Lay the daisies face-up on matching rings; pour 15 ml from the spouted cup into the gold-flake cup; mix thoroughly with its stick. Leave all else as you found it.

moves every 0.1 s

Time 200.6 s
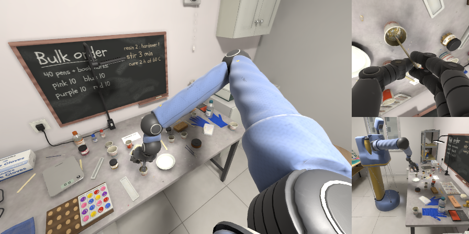C536 R452664374463584539408462494000t500494676i515508677m485507677e564541399 E466536

R490498486e483500502
R498498484e491502501
R501498489e496502501
Re503502500
hold
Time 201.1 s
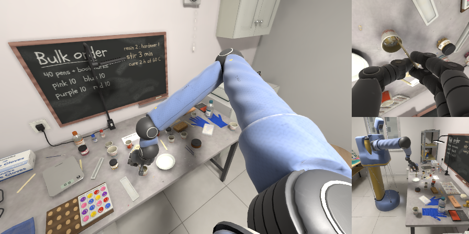C536 R451664370463584539408462494000t500494676i515508677m485507677e557540400 E466536

hold
hold
hold
hold
R507499497
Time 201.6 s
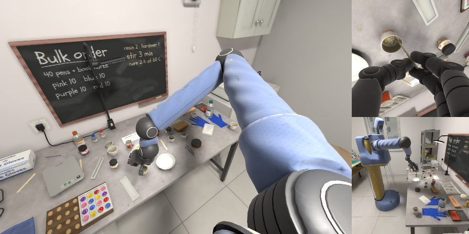C536 R451664370463584539408462494000t500494676i515508677m485507677e557540400 E466536

R513499497
R513499503
R510499510
R501498513e519503498
R492498510e506500499
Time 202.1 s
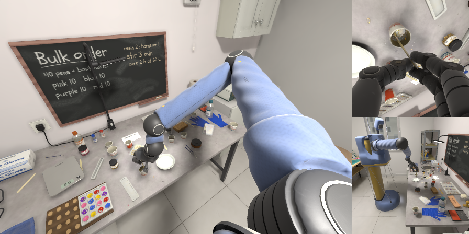C536 R455664374463584539408462494000t500494676i515508677m485507677e566541399 E466536

R486499501e492500501
R485499493e483499502
R490498486
R498498484
R508498488
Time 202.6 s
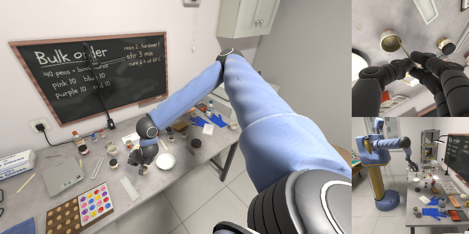C536 R452664370463584539408462494000t500494676i515508677m485507677e558540400 E466536

R514499495
R514499504
R510499511
R500499512
R491498509e502500500
